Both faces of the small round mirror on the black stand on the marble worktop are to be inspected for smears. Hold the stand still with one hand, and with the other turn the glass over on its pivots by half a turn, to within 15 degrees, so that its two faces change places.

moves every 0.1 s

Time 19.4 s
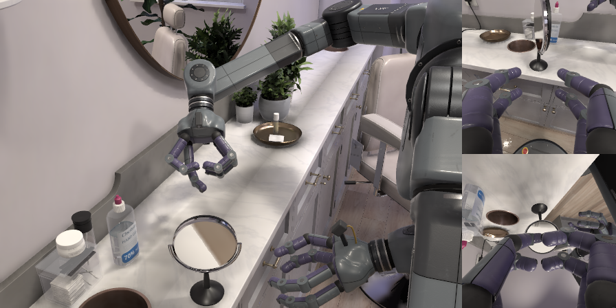C529 R482634463504570428600494499000t500500676i522514630m478513630r478487630e574564553 L525659419409539516518500598065t522542676i522458676m478457676r478543676e549618310

hold
hold
hold
hold
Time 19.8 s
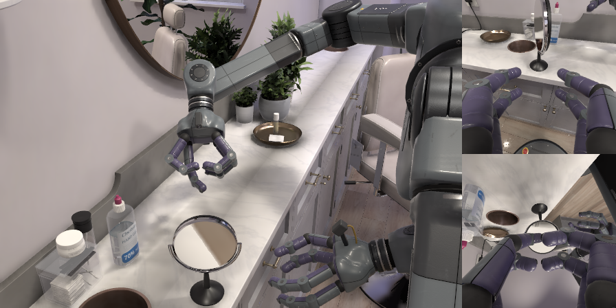C529 R482634463504570428600494499000t500500676i522514630m478513630r478487630e574564553 L525659419409539516517500598065t522542676i522458676m478457676r478543676e549618310

hold
hold
hold
hold
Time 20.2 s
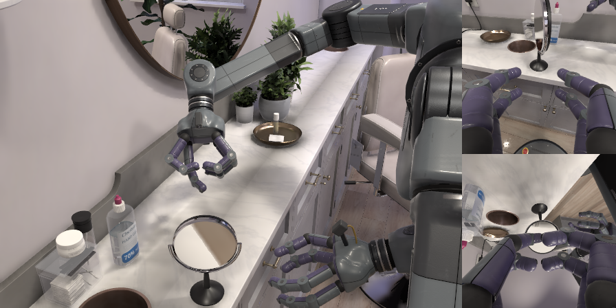C529 R482634463504570428600494499000t500500676i522514630m478513630r478487630e574564553 L525659419409539516517500598065t522542676i522458676m478457676r478543676e549618310

done
